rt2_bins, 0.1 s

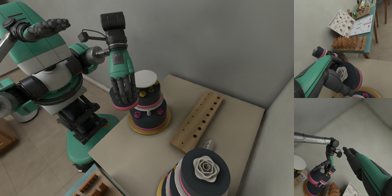R 454 0 469, 77 -2 -64, 62 25 74, 29, tips 56 104 74, 27 143 96, 4 153 102, -18 145 97, -40 120 88. L 650 46 336, -2 -1 -100, -69 72 0, 85, tips 15 3 125, 21 -96 126, 4 -97 126, -12 -93 122, -28 -95 107. Base. Camera 980 -179 678, -48 51 -71, 79 60 -11

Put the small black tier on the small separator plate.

0 128 128 128 128 128 128 179 128 128 128 128 128 128 128 128 128 128 128 128 128 128 128 131 141 140 128 128 128 68 128 128 128 128 128 128 128 128 128 128 128 128 128 128 128 128 128 128
